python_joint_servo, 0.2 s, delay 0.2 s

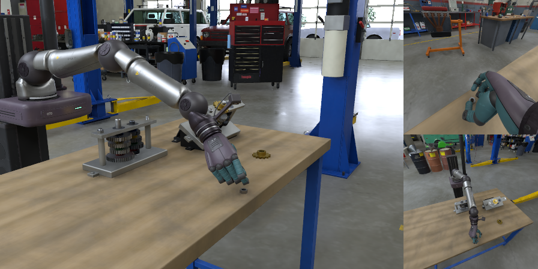R joints -7 81 -29 31 12 24 72, 903 -18 890, 45 33 -83, 58 -81 0, 15, tips 17 25 107, 17 68 108, 7 44 74, -10 40 66, -21 39 60. Torso joints 700. Base. Camera 1315 -821 1256, -54 80 -27, 83 56 0
arm.servo_j([-0.131, 1.418, -0.501, 0.550, 0.207, 0.421, 1.248])
arm.gripper.move(0.015)
arm.move_thumb(0.017, 0.025, 0.107)
arm.move_index(0.017, 0.068, 0.108)
arm.move_middle(0.007, 0.044, 0.074)
arm.move_ring(-0.010, 0.040, 0.066)
arm.move_little(-0.021, 0.039, 0.060)
torso.move(0.700)
base.move(0.000, 0.000, 0.000)

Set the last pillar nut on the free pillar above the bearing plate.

arm.servo_j([-0.132, 1.423, -0.504, 0.543, 0.206, 0.424, 1.252])
arm.gripper.move(0.016)
arm.move_thumb(0.016, 0.025, 0.107)
arm.move_index(0.018, 0.068, 0.107)
arm.move_middle(0.007, 0.044, 0.073)
arm.move_ring(-0.010, 0.041, 0.065)
